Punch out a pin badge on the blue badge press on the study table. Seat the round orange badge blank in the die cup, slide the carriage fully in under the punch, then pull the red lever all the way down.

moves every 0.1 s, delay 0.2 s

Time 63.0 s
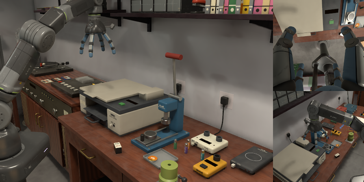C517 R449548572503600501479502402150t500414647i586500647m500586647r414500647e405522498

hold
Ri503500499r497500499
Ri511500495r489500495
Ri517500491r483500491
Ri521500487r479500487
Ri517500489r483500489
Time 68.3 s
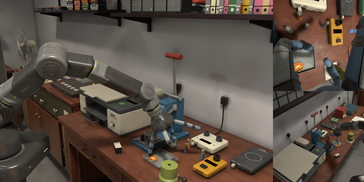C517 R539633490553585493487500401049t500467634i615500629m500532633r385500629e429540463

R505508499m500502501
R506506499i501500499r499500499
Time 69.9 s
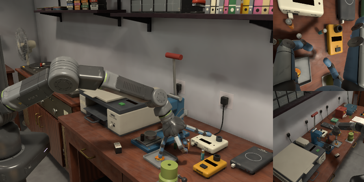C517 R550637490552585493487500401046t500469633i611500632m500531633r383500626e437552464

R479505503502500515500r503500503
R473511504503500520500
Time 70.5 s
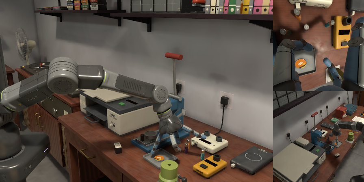C517 R542638490536593495487500401046t500469633i611500632m500531633r385500629e437553462

R470516505504500522500
R474515505503500519500
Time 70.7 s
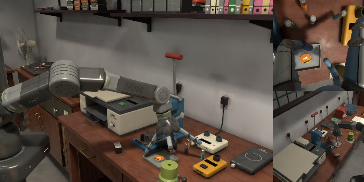C517 R536641491524597496487500401046t500469633i611500632m500531633r385500629e438555461

R480514503502500514500
R484513502
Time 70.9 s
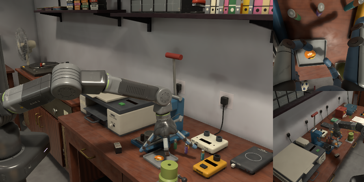C517 R531643492513599498487500401046t500469633i611500632m500531633r385500629e440558462

R489510501
R494506501
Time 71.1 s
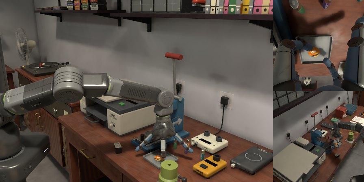C517 R527645493504600499487500401046t500469633i611500632m500531633r385500629e441561462

hold
hold
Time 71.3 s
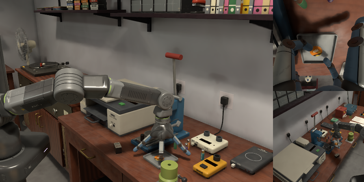C517 R525647493501600500487500401046t500469633i611500632m500531633r385500629e441562462

hold
hold
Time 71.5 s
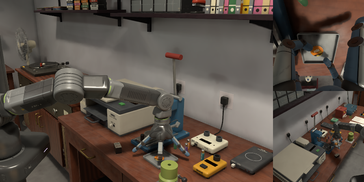C517 R524648493500600500487500401046t500469633i611500632m500531633r385500629e441561462

hold
R498504500
R496508501
R495511501
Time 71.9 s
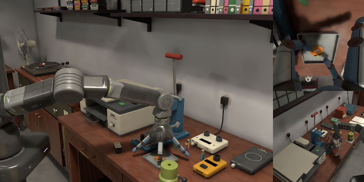C517 R524648493501600500487500401046t500469633i611500632m500531633r385500629e441561462

R496511501
R497511500
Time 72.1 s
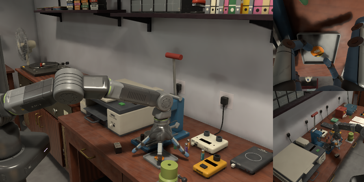C517 R524649493501600500487500401046t500469633i611500632m500531633r385500629e441561462

R499510500
hold
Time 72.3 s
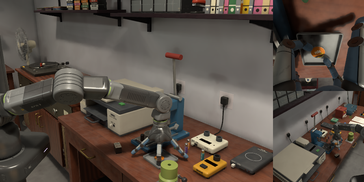C517 R523651493501600500487500401046t500469633i611500632m500531633r385500629e441561461

hold
hold
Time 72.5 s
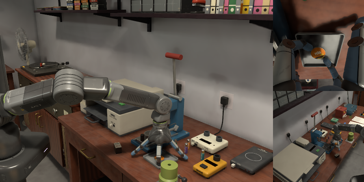C517 R523652493501600500487500401046t500469633i611500632m500531633r385500629e441562461

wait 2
Rt500502500i503500497m500497500
R500501500t500504500m500495500
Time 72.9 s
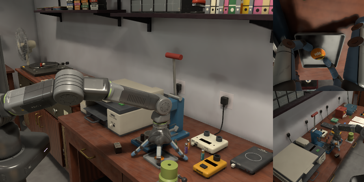C517 R523653493501600500487500401046t500469633i611500632m500531633r385500629e441562461

hold
R500501500t500505500m500495500
Rt500505500i504500496m500495500
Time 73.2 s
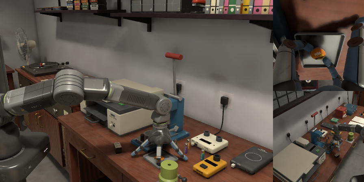C517 R523653493501600500487500401040t500471632i610500633m500528632r385500629e441562461

Rt500500499m500499499
Rt500502498i502500498m500495497r503500502
Ri498500501r506500505
Rt500502499i498500502m500496499r506500505
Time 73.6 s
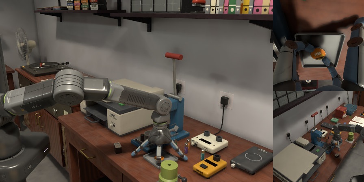C517 R523653493501600500487500401037t500474633i610500633m500526633r385500629e441562461

Rm500497499r506500505
Rr506500504
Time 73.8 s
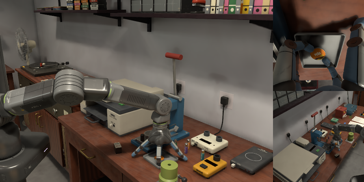C517 R523653493501600500487500401037t500473632i608500635m500526632r388500632e441562461

Rr504500503
Rr503500502
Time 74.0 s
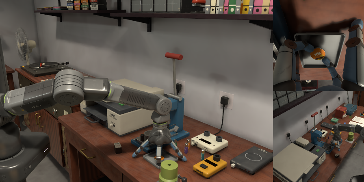C517 R523653493501600500487500401037t500473632i606500636m500526632r391500634e441562461

hold
R500501500
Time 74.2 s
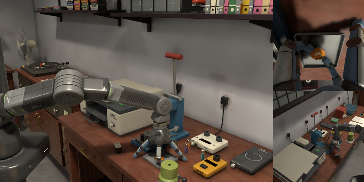C517 R523653493500600500487500401037t500473632i607500636m500526632r394500636e441562461

R500499500t500503499m500496498r504500502
R500496500i499500500m500495498r505500503
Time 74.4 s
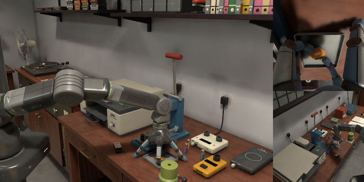C517 R523653493500600500487500401037t500473632i607500636m500526632r395500636e441562461

R500492500i498500501r506500504
R500488500i498500502r506500504
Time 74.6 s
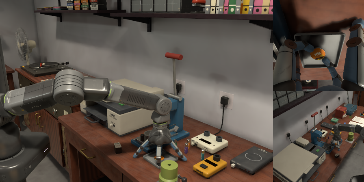C517 R523653493500600500487500401037t500473632i607500636m500526632r395500637e441562461

R500483500r507500504
R500475500i501500499
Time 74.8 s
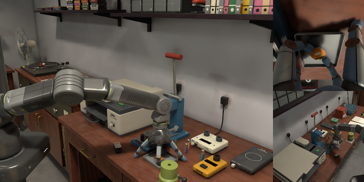C517 R523652493500600500487500401037t500473632i604500638m500526632r398500639e441562461

R500466501
R499458505500502500500i498500501r502500501
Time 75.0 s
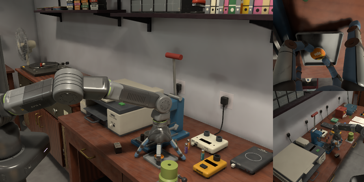C517 R523650493500600500487500401037t500473632i603500639m500526632r402500641e441561461

R498455510500506500500i497500502
R497463513500512501500
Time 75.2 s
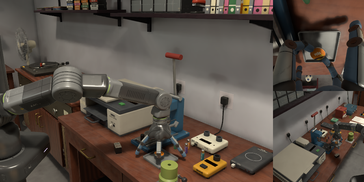C517 R523646493501600500487500401037t500473632i603500639m500526632r405500642e440559461

R497475514500519501500i496500502
R497485515500524501500
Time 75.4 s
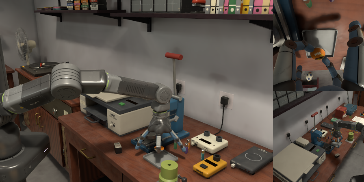C517 R522639494501600500485500401037t500473632i602500639m500526632r405500643e439557461

R496491515500526500500
R496494517500527500500i497500501
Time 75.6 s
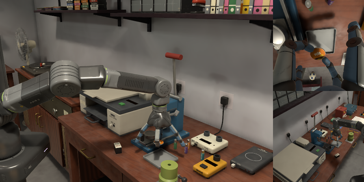C517 R522634496500600500478500403037t500473632i600500641m500526632r405500643e438555463

R496496518500527500500
R496498519501527500500
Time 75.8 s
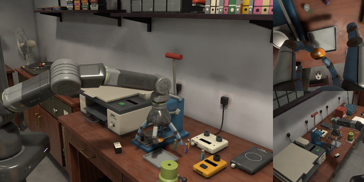C517 R521633498500600500465500406037t500473632i598500641m500526632r405500643e438554464

R496498519500527500500
R495498520500527500500
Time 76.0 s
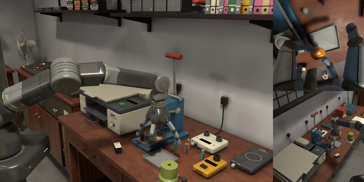C517 R521632501500600500452500412037t500473632i595500642m500526632r405500643e438553466

R495498521500528500500
R495498521500528500500e500499509
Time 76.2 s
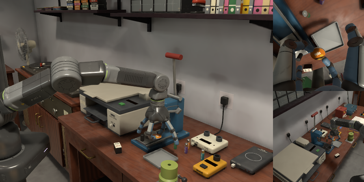C517 R520632504500600500440500420037t500473632i595500642m500526632r405500643e438552467

R496498521500528500500
R496499520500527500500
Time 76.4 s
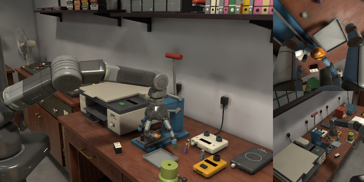C517 R519631507500600500430500429037t500473632i595500642m500526632r405500643e438552469

R496498520500527500500
R495498520500527500500
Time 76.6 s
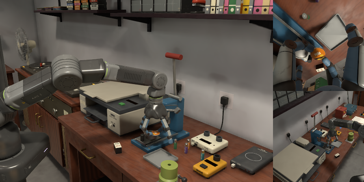C517 R519631509500600500422500437037t500473632i595500642m500526632r405500643e438552471

R495498520501527500500
R495499520501527500500e501502507
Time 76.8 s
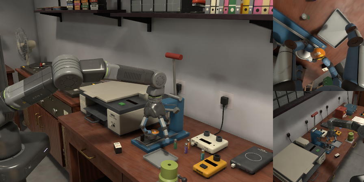C517 R518631513500600500413500451037t500473632i595500642m500526632r405500643e438552472

R496501520500526500500e502504506
R495505521500522500500e503506508
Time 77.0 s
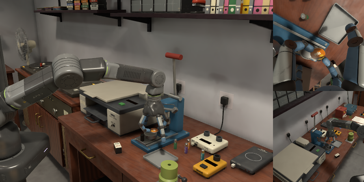C517 R517630516500600500407500464037t500473632i595500642m500526632r405500643e437551474

R495509523500517500500
R495512523500511500500
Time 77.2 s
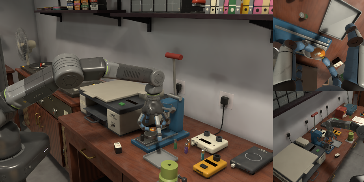C517 R516630519500600500403500477037t500473632i595500642m500526632r405500643e438551475

R495514521
R497512514
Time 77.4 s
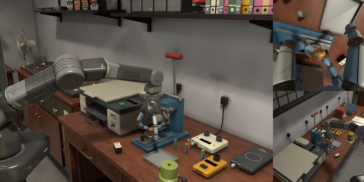C517 R516631522500600500401500488037t500473632i595500642m500526632r405500643e438552476

R498508509
hold
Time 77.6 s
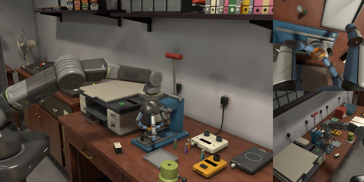C517 R515633525500600500400500493037t500473632i595500642m500526632r405500643e438553478

hold
R500500500
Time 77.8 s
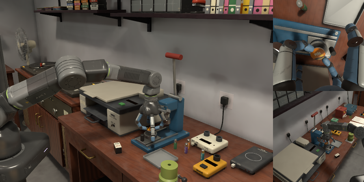C517 R514635527500600500400500493037t500473632i595500642m500526632r405500643e439554479

hold
hold
R500501500
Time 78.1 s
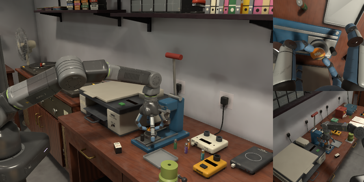C517 R514635528500600500400500493037t500473632i595500642m500526632r405500643e439554479

R500503500
R500505500
R499506500
R499507499
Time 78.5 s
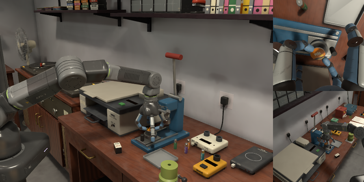C517 R514636528500600500400500493037t500473632i595500642m500526632r405500643e439554479

R499507499
R500507499
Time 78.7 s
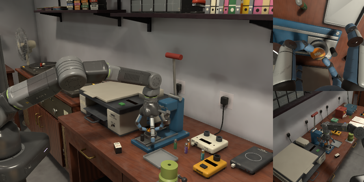C517 R514637528500600500400500493037t500473632i595500642m500526632r405500643e439554479

R500507500
R500507500
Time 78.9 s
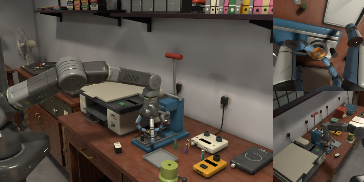C517 R514638527500600500400500493037t500473632i595500642m500526632r405500643e439554479

R500507500
R500506500
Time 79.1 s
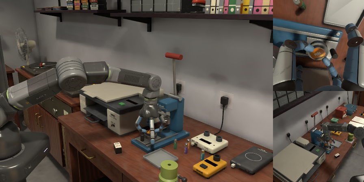C517 R514639527500600500400500493037t500473632i595500642m500526632r405500643e439555479

hold
R500500500
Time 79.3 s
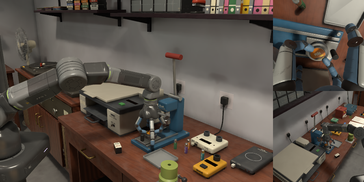C517 R514640527500600500400500493037t500473632i595500642m500526632r405500643e439555479

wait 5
Ri499500501m500496499
Rt500501500i499500500m500499500
Rt500499500i500500499m500501500
Rt500498500i501500500
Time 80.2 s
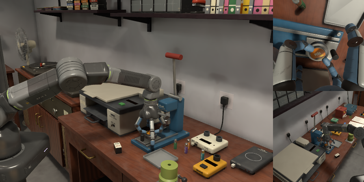C517 R514640527500600500400500493037t500473632i595500642m500526632r405500643e439555479

Rt500497500i501500500m500503500
Rt500497500m500503500
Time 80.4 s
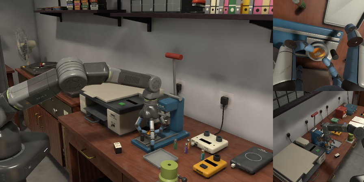C517 R514639527500600500400500493037t500473632i594500643m500526632r405500643e439555479

Rt500495502i503500498m500507503r496500498
Rt500492505i511500493m500510506r489500493
